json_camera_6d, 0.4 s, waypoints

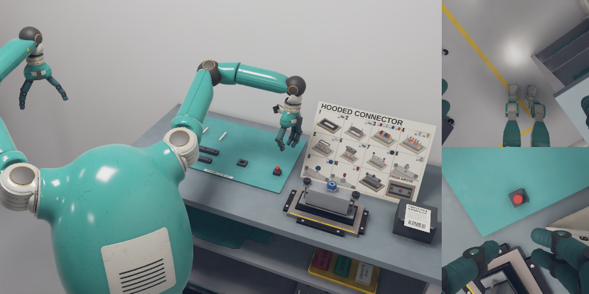R 241 -8 1617, -4 84 55, 74 -35 58, 31, tips 0 -24 145, 12 23 147, -12 23 147. L -640 -168 1598, -4 84 55, 89 -22 40, 126, tips 0 75 145, 12 -74 147, -12 -74 147. Base. Camera 1031, 4 -84 -55
{"right": {"position": [0.241, -0.008, 1.617], "rotation": [-0.674, -0.423, 0.605, 0.738, -0.345, 0.580], "gripper": 0.031, "thumb": [0.000, -0.024, 0.145], "index": [0.012, 0.023, 0.147], "middle": [-0.012, 0.023, 0.147]}, "left": {"position": [-0.640, -0.168, 1.598], "rotation": [-0.457, -0.503, 0.734, 0.889, -0.223, 0.401], "gripper": 0.126, "thumb": [0.000, 0.075, 0.145], "index": [0.012, -0.074, 0.147], "middle": [-0.012, -0.074, 0.147]}, "base": [0.000, 0.000, 0.000]}

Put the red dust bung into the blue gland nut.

{"right": {"position": [0.221, 0.030, 1.671], "rotation": [-0.674, -0.428, 0.603, 0.738, -0.344, 0.581], "gripper": 0.031, "thumb": [0.000, -0.025, 0.145], "index": [0.012, 0.024, 0.147], "middle": [-0.012, 0.024, 0.147]}, "left": {"position": [-0.640, -0.168, 1.598], "rotation": [-0.457, -0.502, 0.734, 0.889, -0.224, 0.400], "gripper": 0.126, "thumb": [0.000, 0.075, 0.145], "index": [0.012, -0.074, 0.147], "middle": [-0.012, -0.074, 0.147]}, "base": [0.000, 0.000, 0.000]}
